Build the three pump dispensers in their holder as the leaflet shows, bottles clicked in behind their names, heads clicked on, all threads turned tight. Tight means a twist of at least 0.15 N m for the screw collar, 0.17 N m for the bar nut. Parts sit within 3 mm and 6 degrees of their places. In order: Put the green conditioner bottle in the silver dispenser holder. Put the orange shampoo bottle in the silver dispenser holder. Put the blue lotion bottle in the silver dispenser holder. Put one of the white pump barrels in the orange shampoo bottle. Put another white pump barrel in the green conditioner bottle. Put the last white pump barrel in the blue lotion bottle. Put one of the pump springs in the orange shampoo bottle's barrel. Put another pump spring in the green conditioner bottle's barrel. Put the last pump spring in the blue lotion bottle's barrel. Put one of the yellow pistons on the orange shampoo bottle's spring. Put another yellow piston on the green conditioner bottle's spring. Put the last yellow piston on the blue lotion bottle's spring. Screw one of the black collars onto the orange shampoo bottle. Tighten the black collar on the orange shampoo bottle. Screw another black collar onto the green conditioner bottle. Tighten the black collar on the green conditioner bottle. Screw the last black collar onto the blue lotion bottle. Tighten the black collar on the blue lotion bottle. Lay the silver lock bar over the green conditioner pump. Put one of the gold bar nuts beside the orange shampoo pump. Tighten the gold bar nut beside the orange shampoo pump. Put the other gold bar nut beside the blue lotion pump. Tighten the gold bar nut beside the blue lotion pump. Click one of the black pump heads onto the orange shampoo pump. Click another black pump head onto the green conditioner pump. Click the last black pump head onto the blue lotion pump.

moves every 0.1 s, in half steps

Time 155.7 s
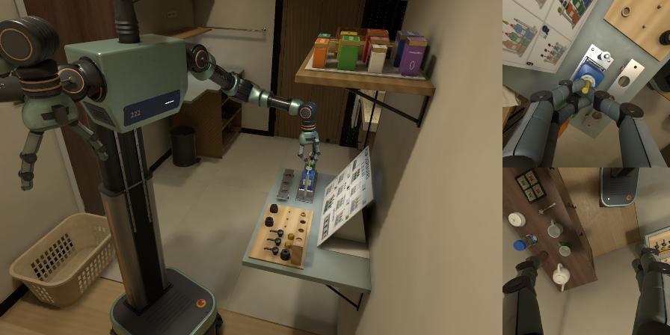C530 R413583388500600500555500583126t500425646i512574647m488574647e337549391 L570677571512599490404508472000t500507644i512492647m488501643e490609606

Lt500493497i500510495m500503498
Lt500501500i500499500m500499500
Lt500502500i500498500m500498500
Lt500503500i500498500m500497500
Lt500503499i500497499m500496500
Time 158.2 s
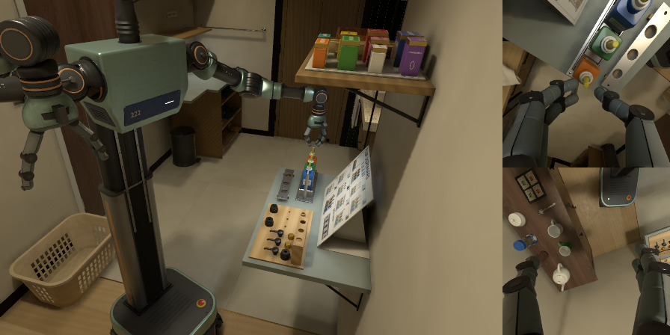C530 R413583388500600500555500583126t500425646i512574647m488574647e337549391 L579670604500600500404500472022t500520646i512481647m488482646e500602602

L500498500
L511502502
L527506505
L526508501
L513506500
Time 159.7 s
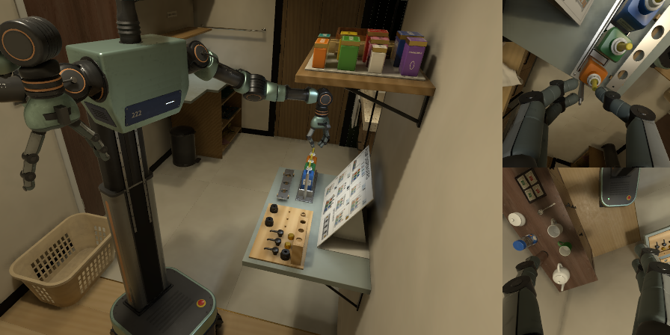C530 R414583388500600500555500583126t500425646i512574647m488574647e337549391 L582671605500600500404500472023t500522646i512481647m488482646e504602596

L468492494t500499500
L481494494
hold
L499498498
Lt500502500i500497500m500497500
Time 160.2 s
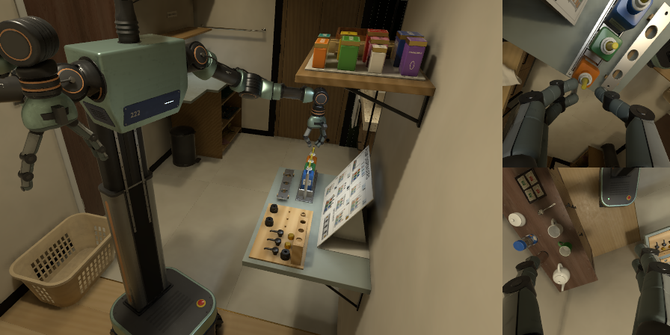C530 R413583388500600500555500583126t500425646i512574647m488574647e337549391 L579671603500600500404500472022t500521646i512481647m488482646e500602601

L494482500t500508500i500492500m500491500
L485462495
L465464485500502500500
L444486467500506500500
L430514451500510500500
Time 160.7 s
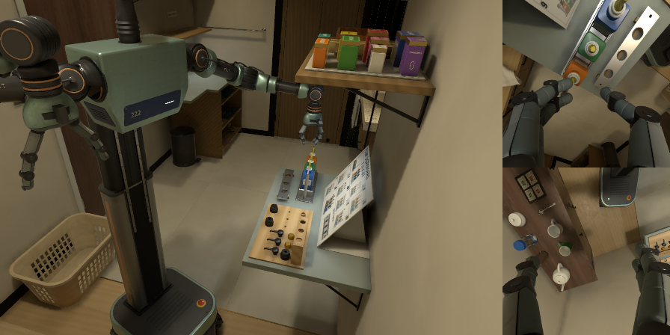C530 R413583388500600500555500583126t500425646i512574647m488574647e337549390 L572666598500600501403501475038t500528646i512473647m488473646e495597611

L424532435500512500500
L427540426498514501500
L434542421498514501500
L441542417498514501500
L445542416498514501500
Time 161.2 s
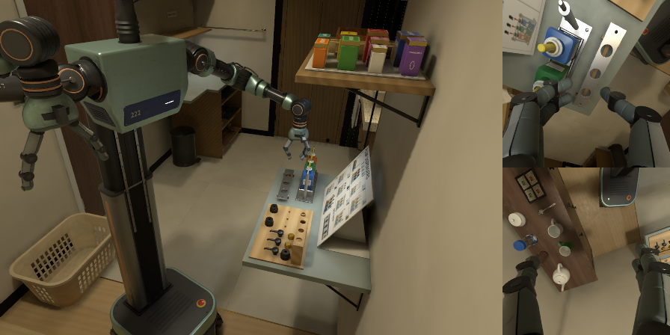C530 R413583388500600500555500583126t500425646i512574647m488574647e337549391 L554677578500600500401500487039t500528646i512473647m488473646e487598616

L447542415498514501500
L449540414500514500500
L450542412500514500500
L452542411500512500500
L452542411500512500500
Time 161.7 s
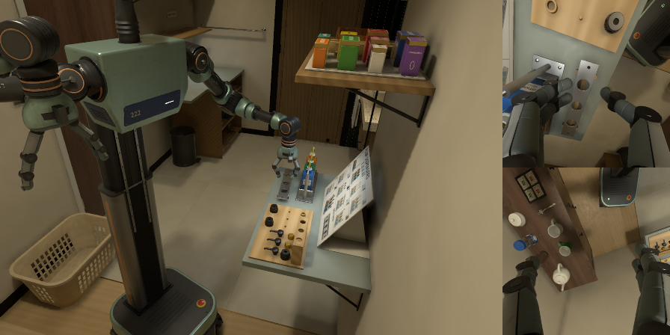C530 R413583388500600500555500583126t500425646i512574647m488574647e337549391 L543687557500600500400500498039t500528646i512473647m488473646e478621603

L454540412500514500500
L454542412500514500500
L455544414500514500500
L461546431500510500500
L472546450500508500500
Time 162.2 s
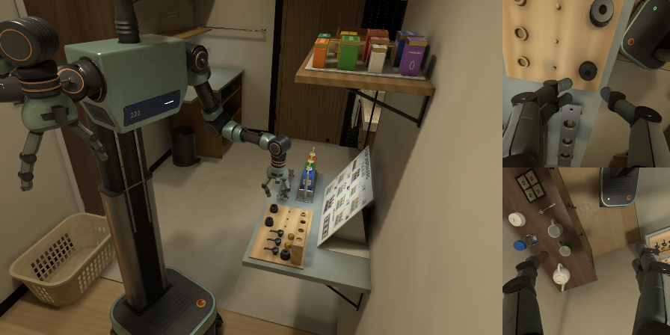C530 R413583388500600500555500583126t500425646i512574647m488574647e337549391 L531700534500600500401500511039t500528646i512473647m488473646e466638580

L485532476
hold
hold
hold
hold
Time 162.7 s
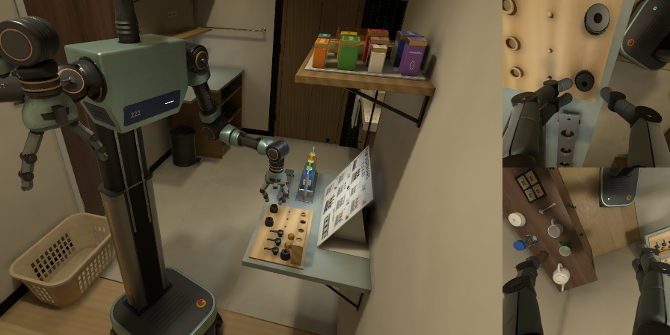C530 R413583388500600500555500583126t500425646i512574647m488574647e337549391 L530703532500600500401500512039t500528646i512473647m488473646e464640575

hold
hold
L501500502
hold
hold
hold
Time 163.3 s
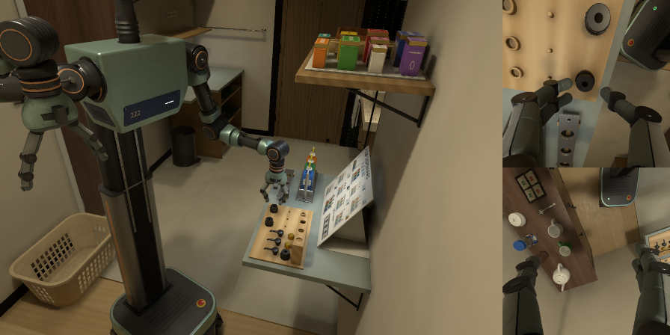C530 R413583388500600500555500583126t500425646i512574647m488574647e337549391 L530703532500600500401500512039t500528646i512473647m488473646e464640575

L499518503
L499536503
L498538501
L500528500
L500516500
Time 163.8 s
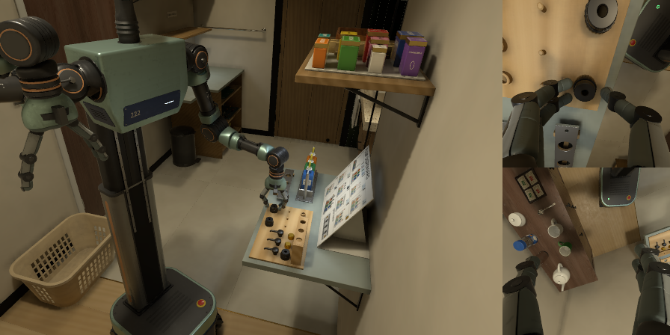C530 R413583388500600500555500583126t500425646i512574647m488574647e337549391 L530711532500600500401500512039t500528646i512473647m488473646e463641573

hold
hold
hold
L499498503t500494500i500505500m500504500
hold
Lt500494500i500505500m500504500
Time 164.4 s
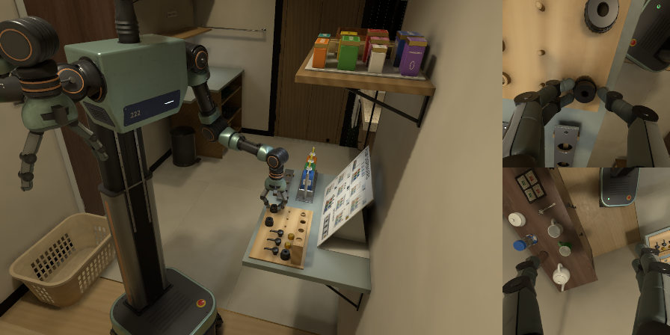C530 R413583388500600500555500583126t500425646i512574647m488574647e337549391 L530711531500600500401500512030t500524646i512477647m488476646e463641573

Lt500494500i500505500m500504500
Lt500494500i500505500m500504500
Lt500494500i500505500m500504500
Lt500500499i500500499m500504500
Lt500495498i500504498m500502499
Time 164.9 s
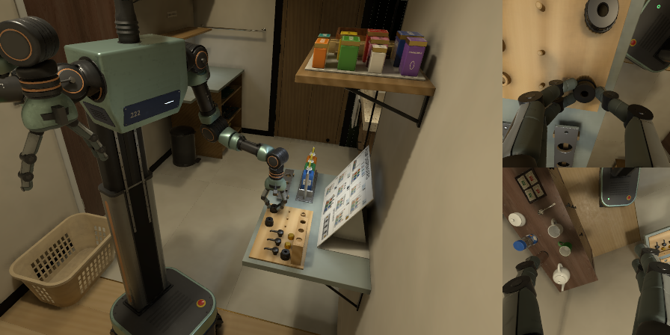C530 R413583388500600500555500583126t500425646i512574647m488574647e337549391 L530711531500600500401500512024t500520646i512480647m488480647e463641573

Lt500488495i500509497m500507498
Lt500483493i500513496m500510496
L503480508500496500500t500484494
L510450516500490500500
L522430533500466500500t500486495m500511496
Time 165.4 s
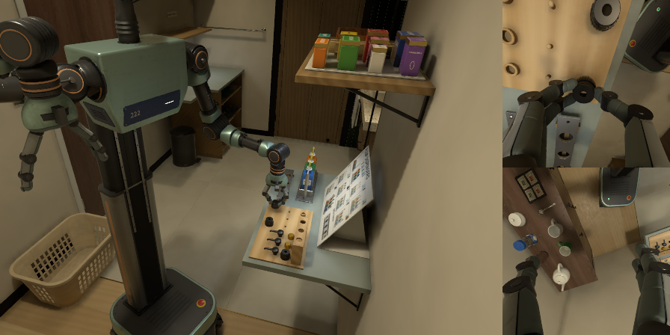C530 R413583388500600500555500583126t500425646i512574647m488574647e337549391 L532705533500600500400500506021t500517645i512480647m488479646e464640575

L536430553498434501500
L548436570499410503500
L553442579501400502500
L555446578501398502500t500484493i500515495m500513495
L553448577501402502500
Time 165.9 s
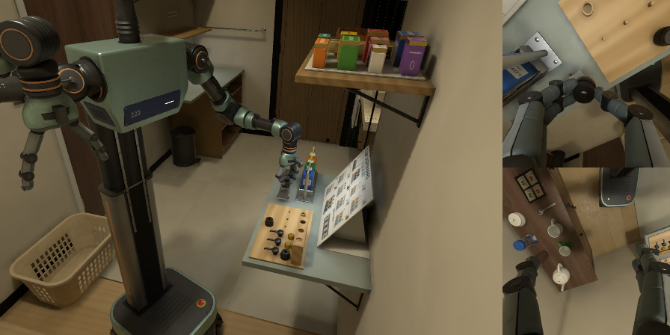C530 R413583388500600500555500583126t500425646i512574647m488574647e337549391 L544689552499600500427499431021t500517645i512480647m488479646e477628593

L555444578503400501500
L553444577502400499500
L553446577502400499500
L553448579503400501500
L553448577503400501500
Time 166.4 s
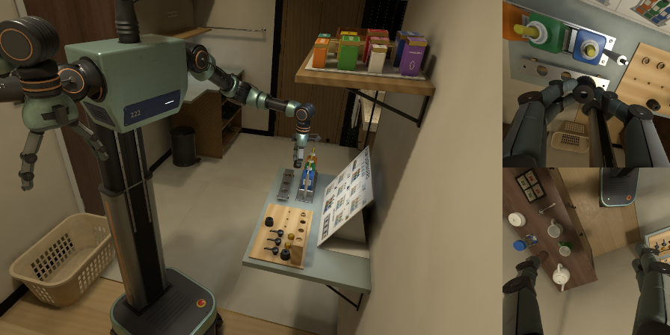C530 R413583388500600500555500583126t500425646i512574647m488574647e337549391 L557677569498600500499500400021t500517645i512480647m488479646e488611606

L555444578504400499500
L552446575504402499500
L553444577504400501500
L549454574504406501500
L548466570504414499500
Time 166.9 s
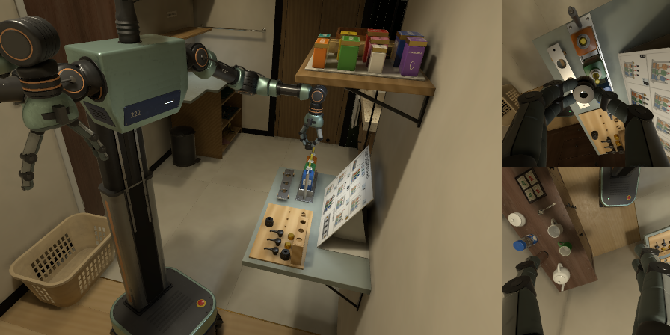C530 R413583388500600500555500583126t500425646i512574647m488574647e337549391 L573663591497600501582503443021t500517645i512480647m488479646e496600607

L537492557502436499500
L524518538502466499500
L510528518
L502516506
hold
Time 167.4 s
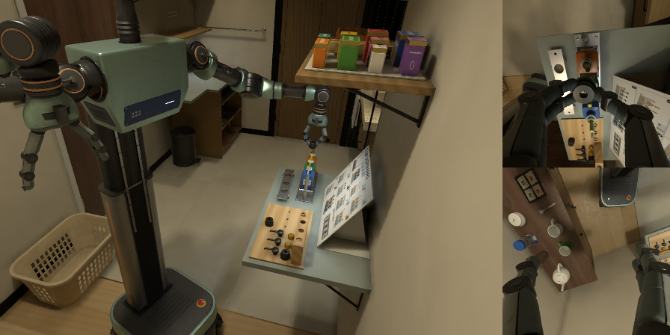C530 R413583388500600500555500583126t500425646i512574647m488574647e337549391 L578666598496600501593504463021t500517645i512480647m488479646e500602601

hold
L498496501
hold
L503502508499500498500
L511508524499500496500
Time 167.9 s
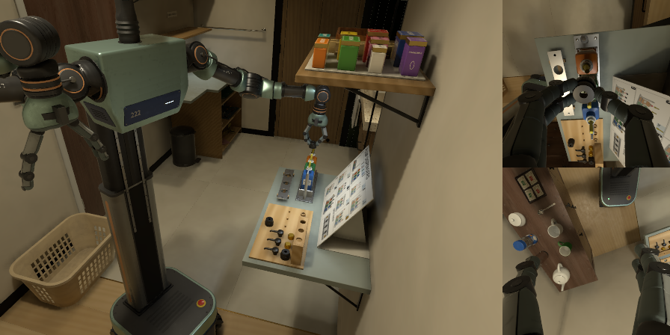C530 R413583388500600500555500583126t500425646i512574647m488574647e337549391 L578666599497600501593503462021t500517645i512480647m488479646e500602601

L512510528498500494500
L507508519
L501506510
L502506506t500485494m500514495
L501512504499500498500
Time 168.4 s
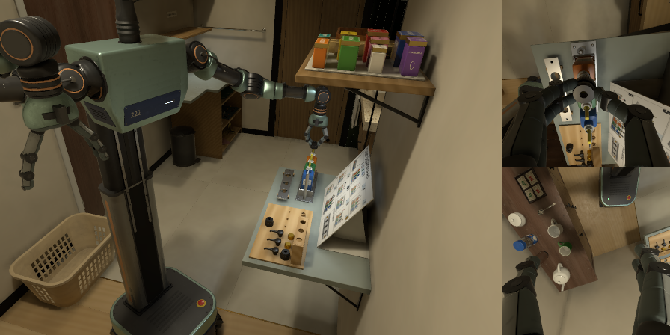C530 R413583388500600500555500583126t500425646i512574647m488574647e337549391 L581669603499600500593501462021t500517645i512480647m488479646e502602600

L499524504
L497532503
L498532501
L496528501
L496524499
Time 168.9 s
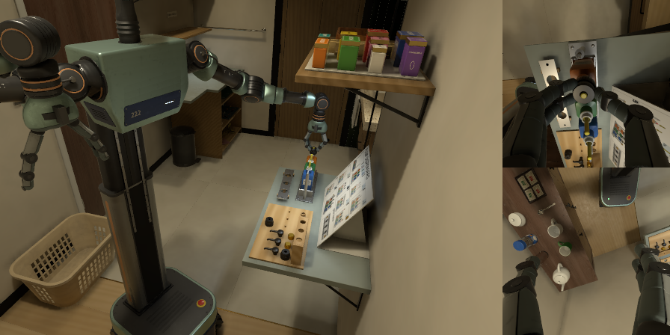C530 R413583388500600500555500583126t500425646i512574647m488574647e337549391 L581677604500600500593500462021t500517645i512480647m488479646e503604597

L494522500
L496524499
L496524499500524500500
L494522500500566500500
L499510503500596500500
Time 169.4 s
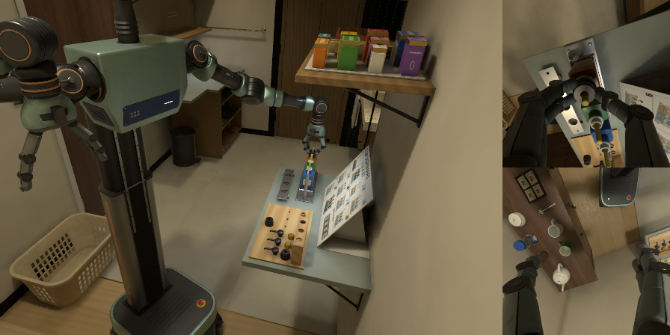C530 R413583388500600500555500583126t500425646i512574647m488574647e337549390 L580681604500600500578500437021t500518645i512481646m488480646e503606594

L498504501500608500500
L498502501500612500500
L496502501499610498500
L496504501497612499500
L498504501498610501500
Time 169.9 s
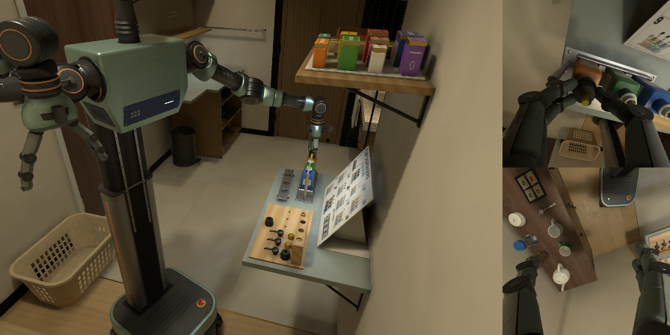C530 R413583388500600500555500583126t500425646i512574647m488574647e337549391 L580681604500600500499500400021t500518645i512481646m488480646e502606595

L498504501500610500500
L498504501500610500500
L497504503500612500500
L497504503498610501500
L497504503498608501500
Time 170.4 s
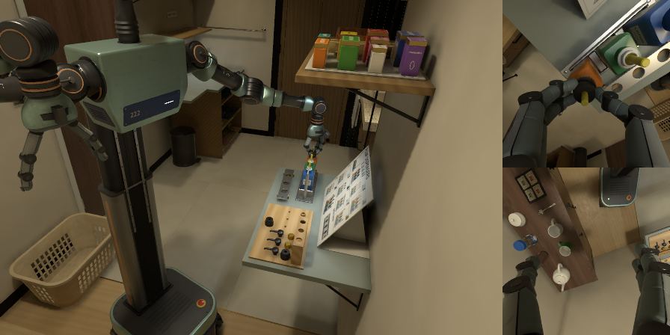C530 R413583388500600500555500583126t500425646i512574647m488574647e337549391 L579681604501600500411501454021t500518645i512481646m488480646e502606596

L497504503500610500500
L497504503501610502500
L499504504501610502500
L499504504501612502500
L499504503500612500500
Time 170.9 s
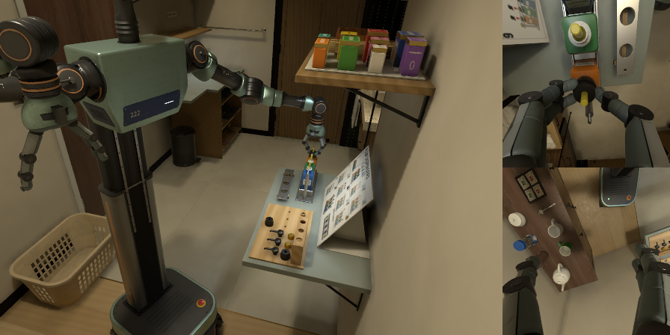C530 R413583388500600500555500583126t500425646i512574647m488574647e337549391 L579681604500600501408500540021t500518645i512481646m488480646e502606595

L499504503500610500500
L499504503501612502500
L499504503501610502500
L501504502501612502500
L501504502500612500500
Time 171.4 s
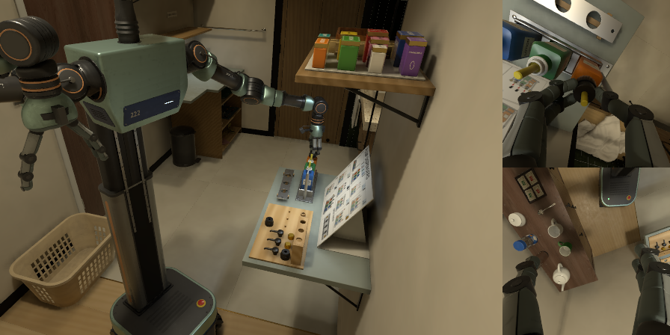C530 R413583388500600500555500583126t500425646i512574647m488574647e337549391 L580681604500600500492500600021t500518645i512481646m488480646e503606595

L498504501500608500500
L498504501500610500500
L501504502502610499500
L502504499502612499500
L502504499502610499500
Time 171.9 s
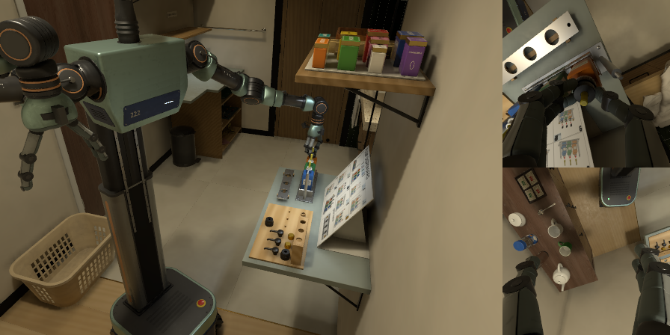C530 R413583388500600500555500583126t500425646i512574647m488574647e337549391 L580681604500600500579500562021t500518645i512481646m488480646e503606595

L500504500500586500500
L500502500500548500500
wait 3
Lt500492498i500507498m500507498
Lt500499500i500500501m500500501
Lt500501500i500498500m500498500
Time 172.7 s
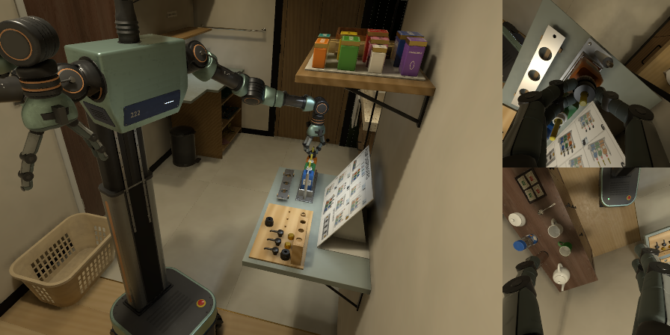C530 R413583388500600500555500583126t500425646i512574647m488574647e337549391 L580681604500600500594500535022t500519645i512481646m488480646e503606594

Lt500503500i500497500m500497500
Lt500504500i500496500m500496500
hold
Li500497500m500497500
hold
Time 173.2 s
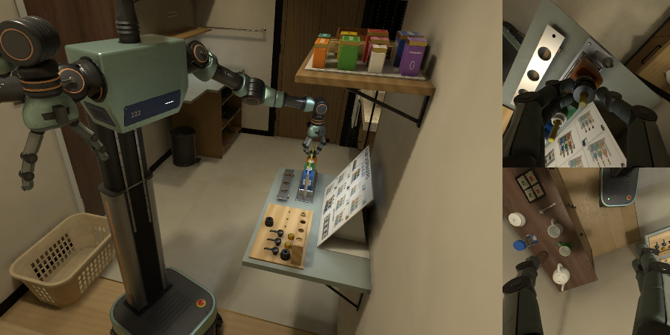C530 R413583388500600500555500583126t500425646i512574647m488574647e337549391 L580682604500600500594500535031t500523646i512476647m488475646e503606594

L496498501500476500500m500500499
L496496501500432500500m500502500
L496492501500398500500t500501500i500501500
L497490503500388500500
L497490503500386500500t500501500
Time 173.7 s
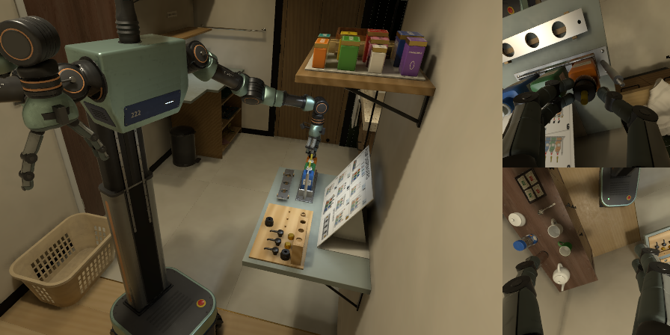C530 R413583388500600500555500583126t500425646i512574647m488574647e337549391 L580681604500600500555500583031t500524646i512476646m488477646e503606595

L496492501500390500500t500501500m500499500
L496496499500386500500t500501500
L496498499500388500500t500501500
L496498501500386500500i500499500
L496498501500386500500
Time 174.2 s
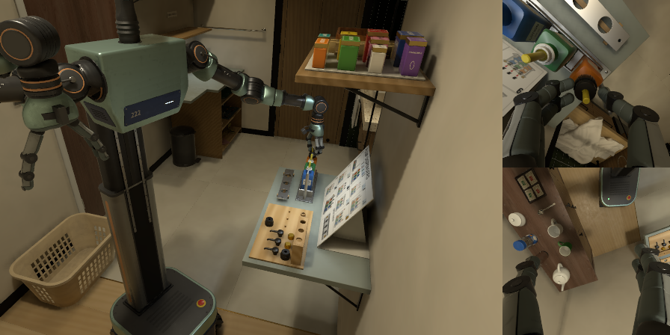C530 R413583388500600500555500583126t500425646i512574647m488574647e337549391 L580681604500600500459500591032t500525646i512476646m488476646e502605596

L497498499500388500500
L497498499500390500500
L497498499500386500500
L497498499500384500500
L497496499500388500500
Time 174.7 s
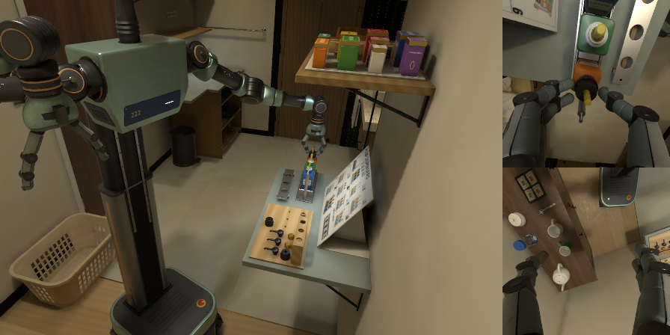C530 R413583388500600500555500583126t500425646i512574647m488574647e337549391 L580681604500600500400500503033t500525646i512475647m488476646e502606596

L497498499500388500500
L498498501500386500500
L497498499500388500500
L497498499500388500500
L498498501500386500500
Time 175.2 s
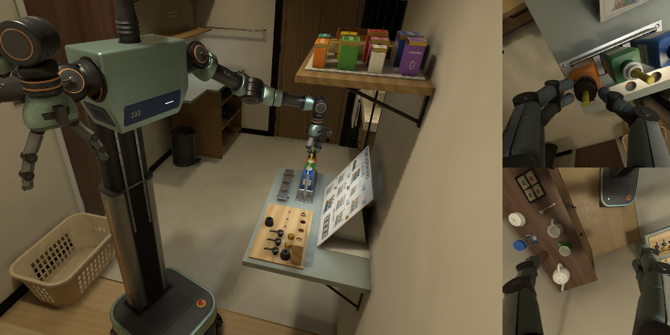C530 R413583388500600500555500583126t500425646i512574647m488574647e337549391 L580681604500600500444500417033t500525646i512475647m488476646e502606596

L498498501500386500500
L500498500500386500500
L500498500500388500500
L500496500500386500500
L498498501500384500500
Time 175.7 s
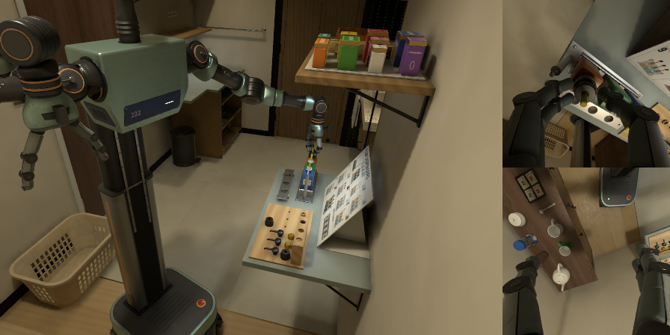C530 R413583388500600500555500583126t500425646i512574647m488574647e337549391 L580681604500600500542500409033t500525646i512475647m488476646e502606595

L498498501500386500500
L499498503500386500500
L499498503500386500500
L498498501500414500500
L498498501500456500500
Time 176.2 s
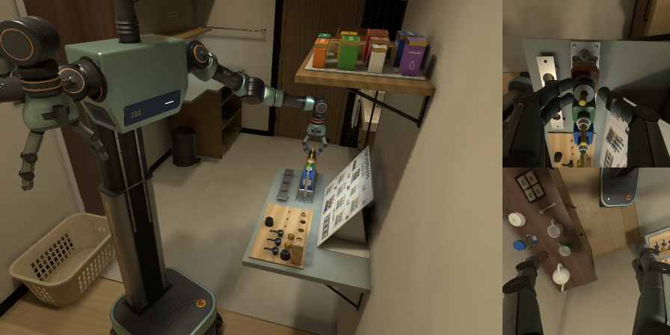C530 R413583388500600500555500583126t500425646i512574647m488574647e337549391 L580681604500600500597500476033t500525646i512475647m488476646e503605595

hold
hold
L496498499500500500500
hold
hold
Lt500495500i500505500m500504500
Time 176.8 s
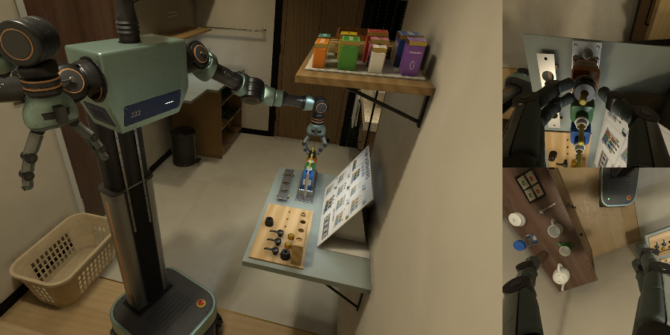C530 R413583388500600500555500583126t500425646i512574647m488574647e337549391 L580681604500600500598500478033t500525646i512475647m488476646e503606595

L498500501
L498502501t500495500i500505500
Lt500495500i500505500m500504500
L498502501t500499500i500501500m500504500
L498504501500508500500t500496498i500503499m500502499
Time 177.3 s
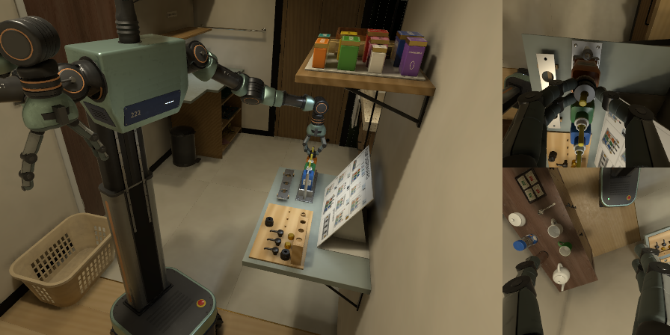C530 R413583388500600500555500583126t500425646i512574647m488574647e337549391 L580681604500600500598500478024t500520646i512480647m488480646e503606595

L497504499500546500500t500490496i500507497m500506498
L497504499500586500500t500483493i500512495m500510496
L497504499500610500500t500483493i500513496m500512496
L496502499500614500500
L496502499500616500500
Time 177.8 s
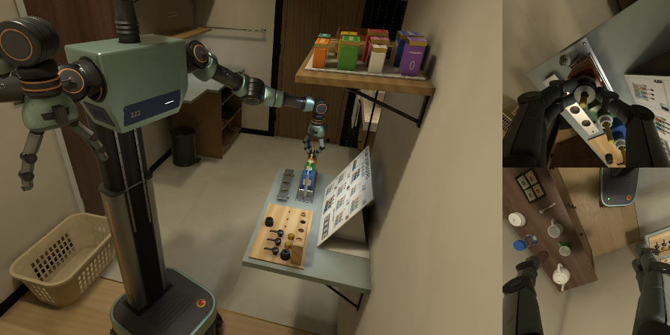C530 R413583388500600500555500583126t500425646i512574647m488574647e337549391 L580682604500600500560500420021t500519645i512481646m488480646e503606594

L496502499500616500500i500512496
L496502499500614500500
L496502501497614499500
L496502501498616501500
L496502501500616500500
